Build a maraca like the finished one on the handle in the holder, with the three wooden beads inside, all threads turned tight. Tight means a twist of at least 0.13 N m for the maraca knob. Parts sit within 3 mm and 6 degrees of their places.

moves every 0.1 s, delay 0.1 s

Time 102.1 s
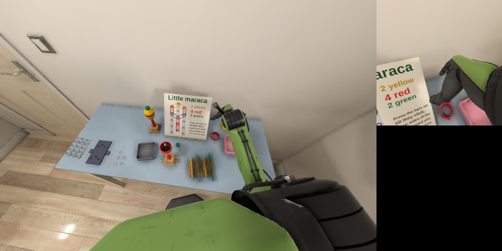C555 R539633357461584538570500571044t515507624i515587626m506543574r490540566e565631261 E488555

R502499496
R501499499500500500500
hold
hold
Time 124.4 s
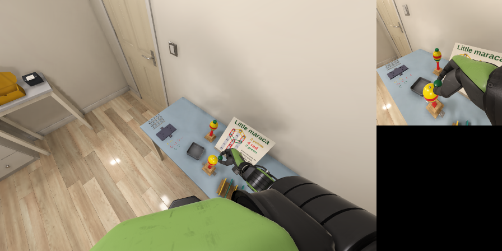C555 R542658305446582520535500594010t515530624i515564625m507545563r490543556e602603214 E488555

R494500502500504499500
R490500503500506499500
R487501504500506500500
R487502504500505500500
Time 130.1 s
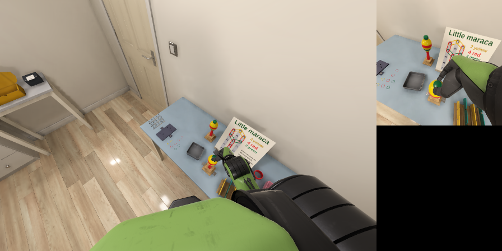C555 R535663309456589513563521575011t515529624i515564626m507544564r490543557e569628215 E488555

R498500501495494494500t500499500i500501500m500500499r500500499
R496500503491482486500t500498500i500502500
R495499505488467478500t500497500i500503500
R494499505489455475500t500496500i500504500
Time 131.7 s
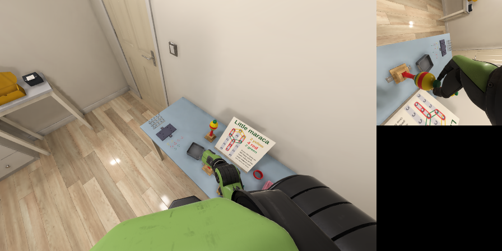C555 R533663308546577545417520551011t515528625i515565626m506543574r490541566e549630209 E488555

R502498508478538520500t502512497i502488496m500500497r500500497
R503498508479549523500t502517496i502485495
R504498506484554523500t502517495m500500497r500500497
R505499504490557522500t503517495m500500497r500500497
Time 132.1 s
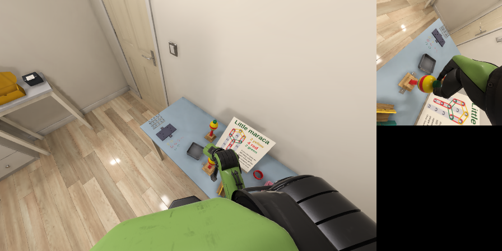C555 R534663309533594498450520584010t514529624i516563625m506544571r490541563e552635227 E488555

R506499502495558522500i502486495m500500497
R507500500499558522500m500500497r500500497
R507500498503557523500
R506501496510553527500m500500497r500501497
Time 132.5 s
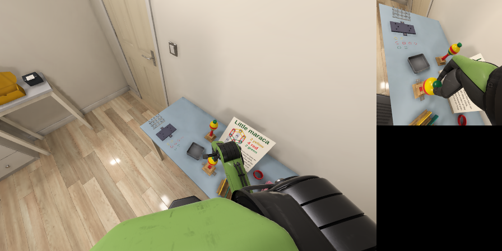C555 R534663309491598481521520596009t515529624i515563625m506544568r490541560e560634228 E488555

R506502495516547529500
R505501495513530522500m500500497r500501498
R502501497506513511500
Rt501514496i502487496m500501498r500501498
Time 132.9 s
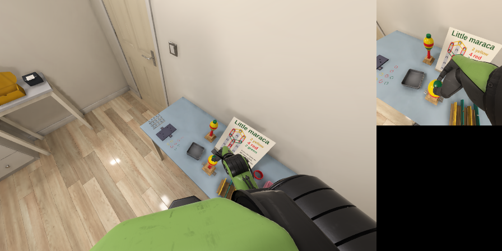C555 R535663309456589512562521575009t515529624i515563625m507544564r490542557e568628216 E488555

R499500502t501509498i501491498
Rt501507499i501494499
Rt501507498r500500501
Rm500500501
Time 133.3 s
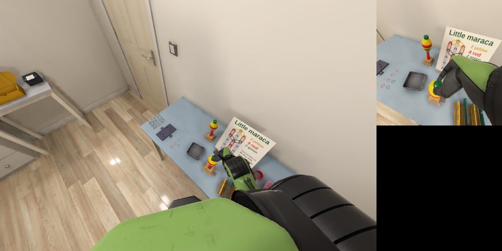C555 R535663309456589512563521575011t515529624i515564626m507545563r490543556e569628215 E488555

R500500500500499499500t501505499i501495499
R499500501497496496500t500501500i500499500m499500500r500500499
R497500502494490491500t500499500i500501500m500500499
R495500504490476483500t500498500i500502500
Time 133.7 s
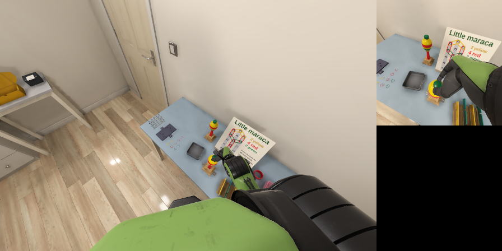C555 R535663309459591508561521577012t515528624i515564626m506545564r490543556e567629218 E488555

R495499505488462477500t500497500i500503500
R494499505490452475500t500496500i500504500
R493500502494446476500t500497500m500500502r500499502
R493500499499443477500t500499500m500499506r500499505
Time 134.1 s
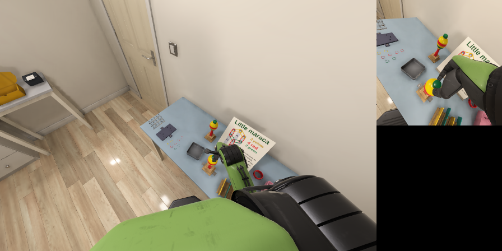C555 R535663309493598481518520596017t515524624i515568626m507545563r490543555e557635229 E488555

R494500497503442478500r500499506
R494500495508443478500m500500506r500499506
R495502494513445478500m500500505r500499505
R497502493519449477500m500500505r500499504
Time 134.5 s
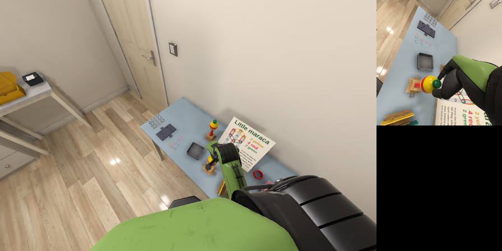C555 R534663309538592506440519578018t515524624i515570626m507544571r490541563e551634222 E488555

R498503492522457479500t500505500i500494500
R498502493519471484500
R499501496511486491500t500505500i500493500
R500500501500499500500t500505500i500497500
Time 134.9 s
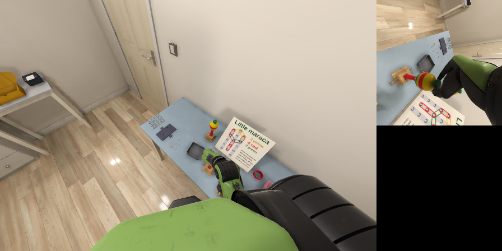C555 R533663308546576545417520551012t515527625i515566626m507543574r490540566e549629207 E488555

R500499505490512508500t500505499i501493498
R501498508482529516500t501510497i502488496m500500497r500500498
R502497508478543522500t502516495i503483494r500500497
R504497507480552523500i502485495m500500497r500500497
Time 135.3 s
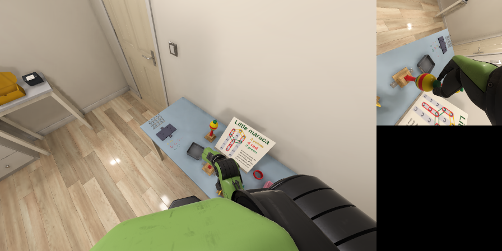C555 R534663309543588520429519568011t515528625i516563625m507544572r490540565e551634220 E488555

R505498506486556523500t502517495i502484495m500500497r500500497
R506499504492557522500m500500497r500500497
R506499501497557522500m500500497r500500497
R506500499501557523500i502485495m500500497r500500497
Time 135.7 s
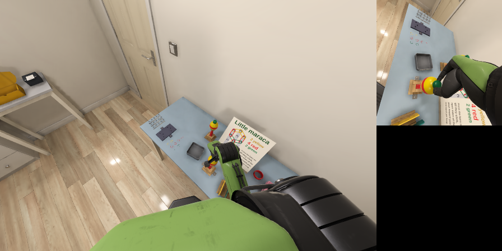C555 R534663309510598481492520598010t514529624i516563626m507544569r490540561e556635229 E488555

R506500497506555525500t503516495m500500497r500501497
R506501495512551528500i503484495m500500497
R506502494515541528500t504516495i503484495m500500497r500501498
R504501496510523518500m500501498r500501499
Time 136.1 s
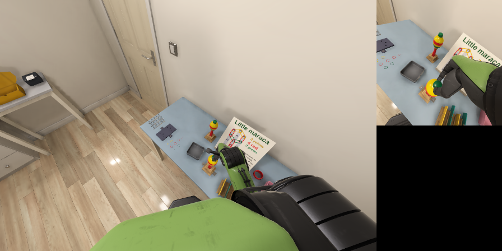C555 R535663308464593502554519582010t514529624i516563626m507544565r490541557e567629217 E488555

R501500499504508507500m500501498
Rr499502499
Rt502510498i500489497
Rt502507499i500492498
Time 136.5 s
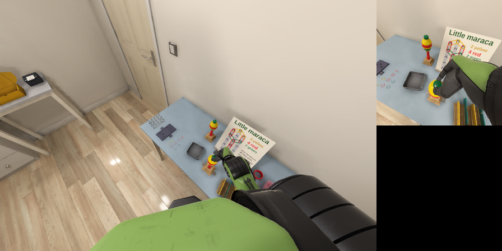C555 R535663308456589512562521575010t515529624i516563626m507545562r489543556e569627215 E488555

Rm500500501r500500501
R500500499t502508498
Ri501492498r500499501
hold
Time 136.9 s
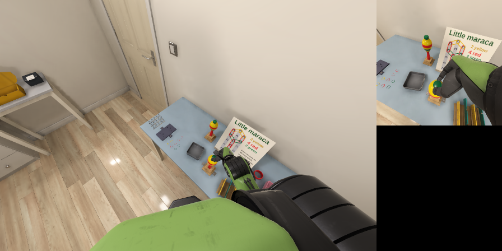C555 R535663309456589512562521575011t515528625i515563626m507545563r489543556e569627215 E488555

hold
R500500499
Rt502507498i501493498m500500501
R500500500498498498500t501503499i501497499
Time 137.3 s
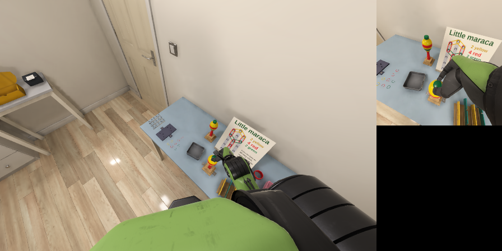C555 R535663308456589512562521575011t515528624i515563626m507545563r489543557e569627215 E488555

R499499501496495495500t500499500i500501500m500500499
R496499503492484487500t500498500i500502500m500500499
R495499505487469479500t500497500i500503500
R494499505488456475500t500496500i500504500
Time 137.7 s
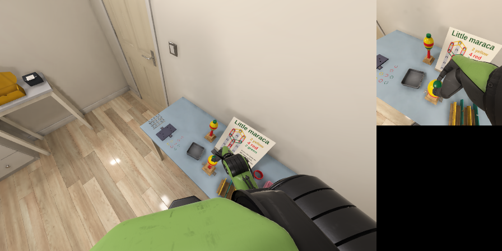C555 R535663309467594499552519583014t516526624i515565626m507545563r489543557e563632223 E488555

R493499504492448475500i500504500m500499504r500499503
R494500501497444477500t500499500m500499506r500499505
R494500498501442478500m499500506r500499505
R494501496506443478500t500501500m499500506r501499505
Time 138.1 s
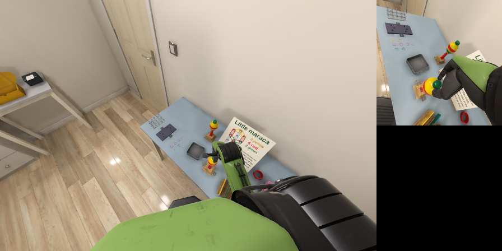C555 R534663309516597483481520596018t515523624i515570626m507544568r489541561e554635229 E488555

R494501494510443478500m500500505r501499504
R496502493516447477500m500499503
R497503492521452477500t500502500i500497500m500500502r500500502
R498502493521464481500t500505500i500494500
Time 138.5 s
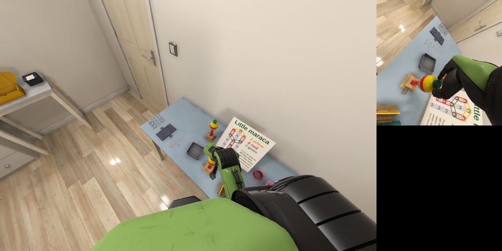C555 R534663308544585527425520563017t516525624i515569626m506543573r490540565e550632214 E488555

R499501495516478487500i500494500
R499500499506493496500t499504500i500493500
R499500502495505503500t499500500i500497499
R501499506485521512500t500507498i501492497m500500499r500500499
